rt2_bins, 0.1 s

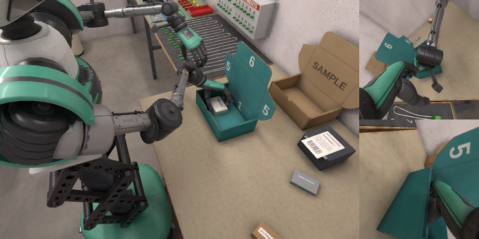R 553 42 22, 9 -50 -86, 99 -1 11, 54, tips 12 7 124, 21 76 125, 4 76 126, -12 72 122, -28 90 109. L 485 195 166, 16 -1 -99, -33 94 -6, 75, tips 15 -2 125, 21 -92 126, 4 -92 126, -13 -92 122, -27 -93 108. Base. Camera 189 -517 693, 20 62 -76, 94 -34 -4

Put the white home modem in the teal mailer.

0 128 128 128 128 128 128 106 128 128 128 128 128 128 128 128 128 128 129 128 128 129 127 128 128 128 128 128 128 55 128 128 128 128 128 128 128 128 128 128 128 128 128 128 128 128 128 128
